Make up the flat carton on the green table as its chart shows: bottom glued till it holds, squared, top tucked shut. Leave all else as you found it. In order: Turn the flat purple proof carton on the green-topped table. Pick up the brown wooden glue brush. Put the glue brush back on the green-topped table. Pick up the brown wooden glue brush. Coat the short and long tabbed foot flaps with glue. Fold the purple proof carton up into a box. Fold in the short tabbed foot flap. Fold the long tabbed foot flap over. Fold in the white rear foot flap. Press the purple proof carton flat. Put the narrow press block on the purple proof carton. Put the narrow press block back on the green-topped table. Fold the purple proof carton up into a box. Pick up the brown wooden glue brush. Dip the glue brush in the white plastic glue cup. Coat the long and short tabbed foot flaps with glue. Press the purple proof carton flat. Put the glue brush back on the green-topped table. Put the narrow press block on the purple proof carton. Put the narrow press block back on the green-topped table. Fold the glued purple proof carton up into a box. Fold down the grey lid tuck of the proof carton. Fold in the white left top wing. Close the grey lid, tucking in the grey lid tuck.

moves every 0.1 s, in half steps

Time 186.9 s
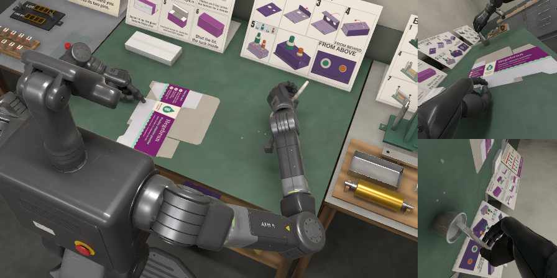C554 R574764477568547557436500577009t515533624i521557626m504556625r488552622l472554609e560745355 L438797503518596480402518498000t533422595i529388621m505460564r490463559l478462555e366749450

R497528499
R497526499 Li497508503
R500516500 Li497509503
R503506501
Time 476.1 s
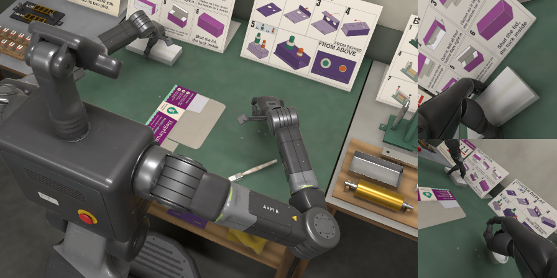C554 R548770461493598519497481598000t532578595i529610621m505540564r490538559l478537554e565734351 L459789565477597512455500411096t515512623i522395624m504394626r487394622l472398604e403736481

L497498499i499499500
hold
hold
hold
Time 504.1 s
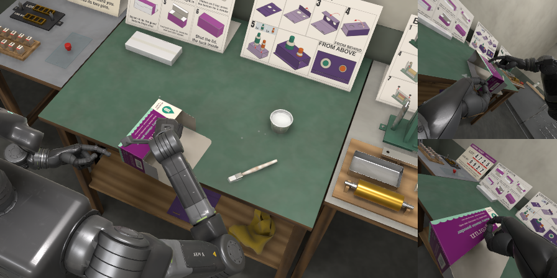C554 R474774443490598517504483598000t532578595i529609621m505540564r490538559l478537554e515760347 L424782424579523443441504420000t533422594i529390621m506460564r490462558l478463554e341775361

Ri497492502 L485512529541506489500
Ri497493503 L488510530541506489500e497502526
L486510531541504489500e488498532
L487510533540504490500e492500530
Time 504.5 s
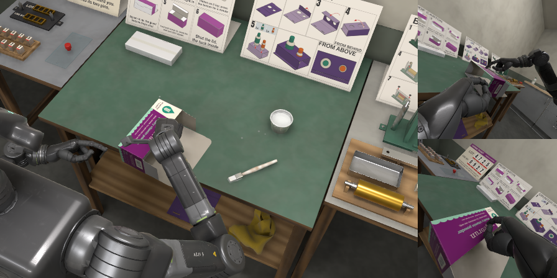C554 R474774443490598517504483598000t532578595i528609622m505540564r490538559l478537554e515760347 L421785429579533448439530426000t533422594i529390621m506460564r490462558l478463554e341776365

L487508533540504490500
Ri498493502 L491508533540506490500
L496508535541504489500
L501508535541504489500
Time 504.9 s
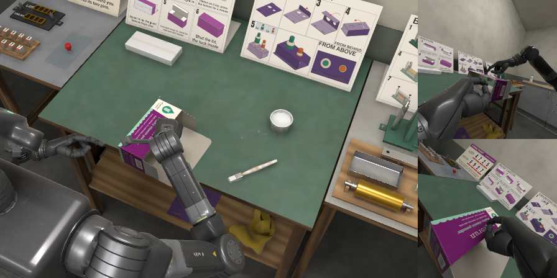C554 R474774443490598517504483598000t532578595i529609621m505540564r490538559l478537554e515760347 L419787436580540456440552439000t533422594i529390621m506460564r490462558l478463554e343777371

Ri498494502 L504508536542504491500
L508506536542506491500
L513508538540506492500
L518506538540506490500
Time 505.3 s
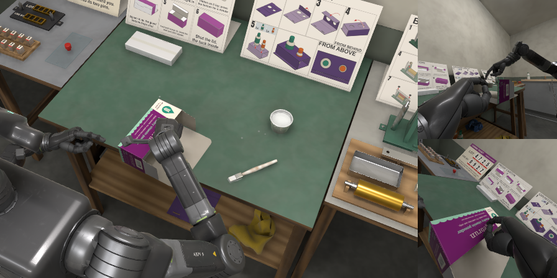C554 R474774443490598517504483598000t532578595i529609621m505540564r490538559l478537554e515760347 L420789443581546465442570458000t533422594i529390621m506460564r490462558l478463554e348777379

L520506539541504489500
Ri497494502 L524506537541504489500
L525506539541504489500
L527502538540506490500e518490553
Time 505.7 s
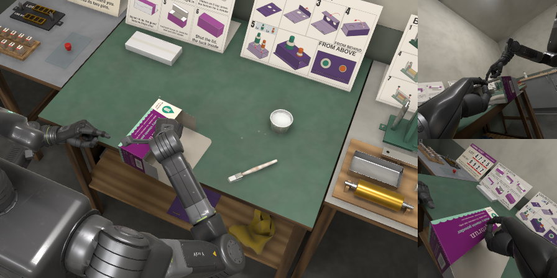C554 R474774443490598517504483598000t532578595i529609621m505540564r490538559l478537554e515760347 L425790451584548475447583481000t533422594i529390621m506460564r490462558l478463554e354777387

Ri497495502 L526500541542504491500e509486557
L525500539542504491500e512486554
L525500539542504491500
L520498528530504493500
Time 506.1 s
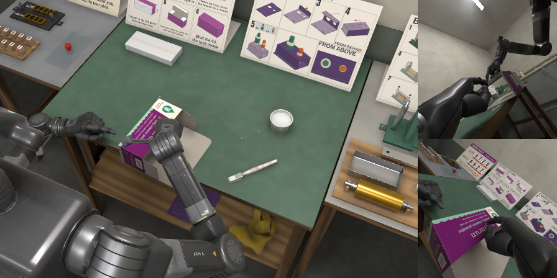C554 R474774443490598517504483598000t532578595i529611621m505540564r490538559l478537554e515760347 L429790459587548486452588506000t533422594i529390621m506460564r490462558l478463554e357775398

Ri498493503
hold
hold
hold
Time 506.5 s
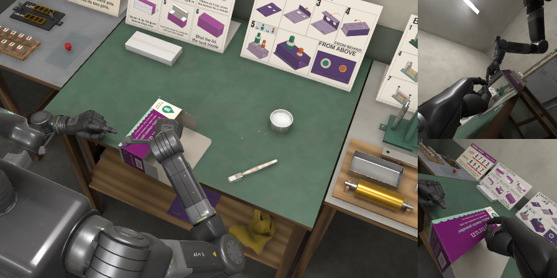C554 R474774443490598517504483598000t532578595i529611621m505540564r490538559l478537554e515760347 L430790459587548487453588509000t533422594i529390621m506460564r490462558l478463554e359774400

R503504501i498494502 L482482504
R501500502 L462464504
R500496500 L449450504
R499490498i498494502 L453448500500498500500
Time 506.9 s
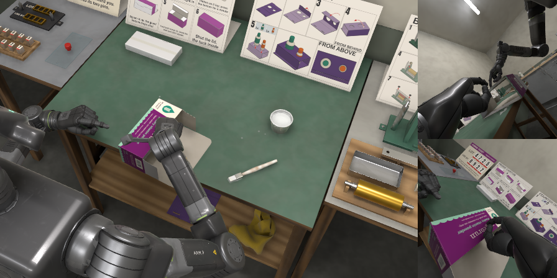C554 R474773443491598516505484599000t532578595i528609622m505540564r490538559l478537554e515759348 L423783460587548487453588509000t533422594i529390621m506460564r490462558l478463554e354774399

R504470494i498494502 L479438488496486506500
R514452487 L507430477493474512500
R543448464499500498500i500501499 L526422466490466516500
R571458440501498497500i502505498 L530420466490464516500
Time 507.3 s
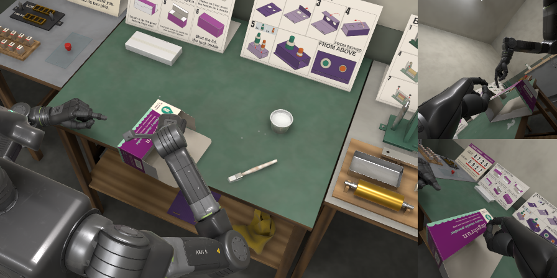C554 R479766439492598515505485599000t532578595i527605623m505540564r490538559l478537554e517757348 L424771457584555499445584496000t533422594i529390621m506460564r490462558l478463554e349776390

R590468427i502506498 L530420464490464516500
R594470423502498499500 L532420465489462514500
R592470424502498499500 L530420466489462514500
R589470425 L531420468489464514500
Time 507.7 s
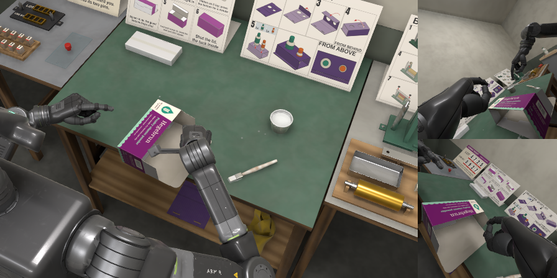C554 R497760425492598517503483599000t532578595i529610622m505540564r490538559l478537554e530750330 L430756451576564514440576476000t533422594i529390621m506460564r490462558l478463554e345777381

R590470427501498497500 L529420469490466516500e528506494
R591472426501498497500 L527424472489466514500e545508506
R591470426 L517450483493476508500e535506508
R590472427502498499500e533376381 Le514504507
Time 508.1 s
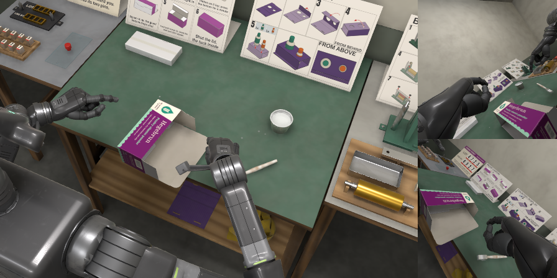C554 R514755410493598518502482598000t532578595i529610622m505540564r490538559l478537554e538735308 L434744446567571524440570461000t533422594i529390621m506460564r490462558l478463554e351778381

R572474442502498499500 L500498500
R555480457
R540484468e500430449 L497500504
R539486471499498498500e489480457
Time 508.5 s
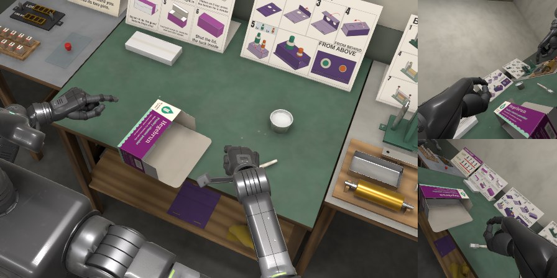C554 R524751402494598519501481598000t532578595i529610622m505540564r490538559l478537554e541714293 L434744446567570524440570461000t533422594i529390621m506460564r490462558l478463554e351778381

R531490477e485514472
Re490520487
R504498498500500500500e496508497
Re500498500
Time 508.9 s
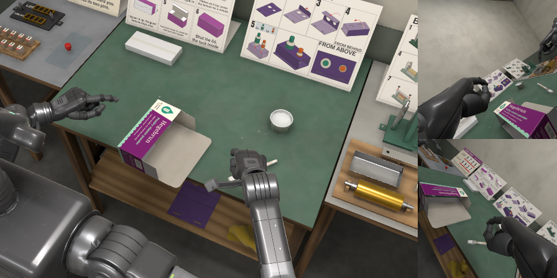C554 R528750399494598519500481598000t532578595i529610622m505540564r490538559l478537554e539716289 L434744446567570524440570461000t533422594i529390621m506460564r490462558l478463554e351778381

hold
hold
hold
hold
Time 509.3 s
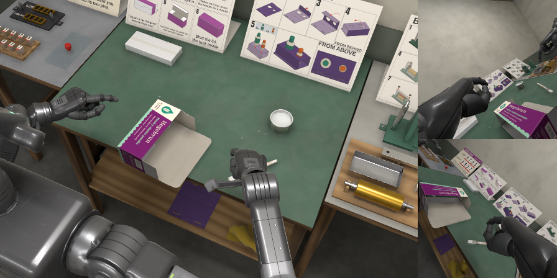C554 R528750399494598519500481598000t532578595i529610622m505540564r490538559l478537554e539716289 L434744446567570524440570461000t533422594i529390621m506460564r490462558l478463554e351778381

R497498504 L498500501
L496500502
L496500502500498500500
R499498503
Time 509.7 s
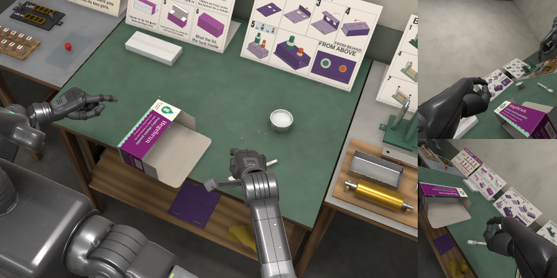C554 R528750399494598519500481598000t532578595i529610622m505540564r490538559l478537554e539715289 L434744446567571524440570460000t533422594i529390621m506460564r490462558l478463554e351778381

hold
hold
L499500503 B501499500
B503493500
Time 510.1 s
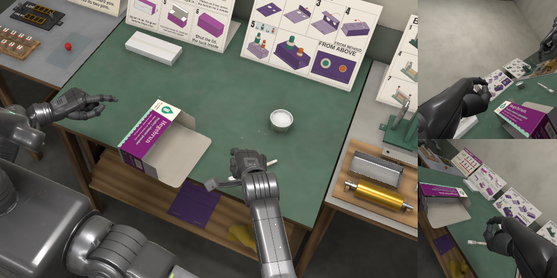C554 R528750399494598519500481598000t532578595i529610622m505540564r490538559l478537554e539715289 L434744446567570524441570460000t533422594i529390621m506460564r490462558l478463554e351778380

B508483500
B514471500
B519460499
B523452499
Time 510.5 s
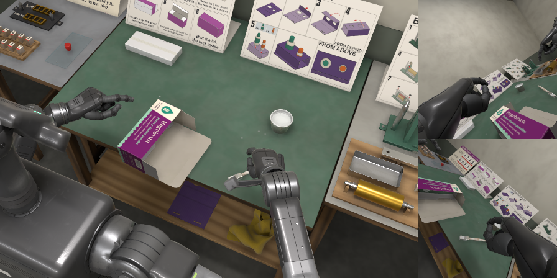C554 R542750399494598519500481598000t532578595i529610622m505540564r490538559l478537554e551715289 L448744446567570524441570460000t533422594i529390621m506460564r490462558l478463554e363778381

R505502502 B526446499
B528442500
B529439499
B529439499
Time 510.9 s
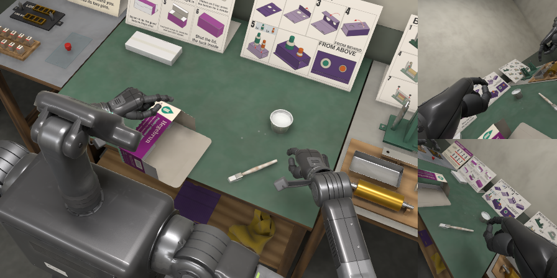C554 R569750399494598519500481598000t532578595i529610622m505540564r490538559l478537554e577715289 L475744446567570524440570461000t533422594i529390621m506460564r490462558l478463554e389778381

B528441499
B526447500
B523453499
B518462499
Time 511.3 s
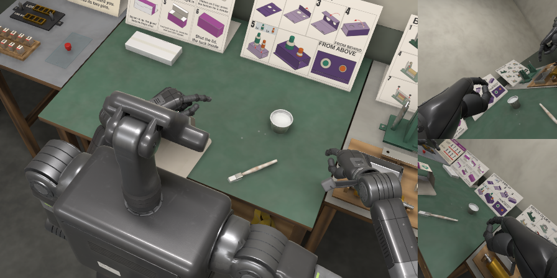C554 R593750399494598519501481598000t532578595i529610622m505540564r490538559l478537554e601715289 L500745447567571524440570461000t533422594i529390621m506460564r490462558l478463554e413778381

B513471499
B508483500
hold
hold
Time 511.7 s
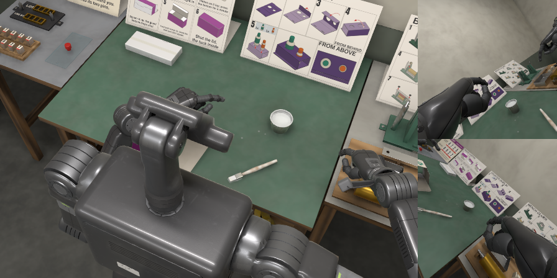C554 R600750399494598519501481598000t532578595i529610622m505540564r490538559l478537554e611715289 L506745447567571524440570461000t533422594i529390621m506460564r490462558l478463554e422778381

hold
hold
hold
hold
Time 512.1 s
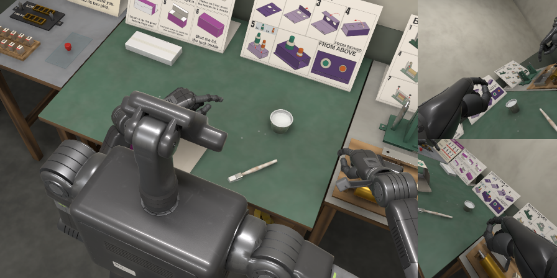C554 R599750399494598519501481598000t532578595i529610622m505540564r490538559l478537554e610715289 L506744446567570524440570461000t533422594i529390621m506460564r490462558l478463554e423778381

hold
hold
hold
hold
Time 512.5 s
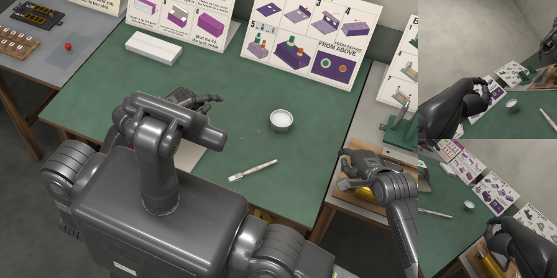C554 R599750399494598519501481598000t532578595i529610622m505540564r490538559l478537554e610715289 L506744446567570524440570461000t533422594i529390621m506460564r490462558l478463554e423778381

hold
hold
Lt499510511i499500501m500501507r500501502
Lt496529525i496502502m500496532r500505515l502504507
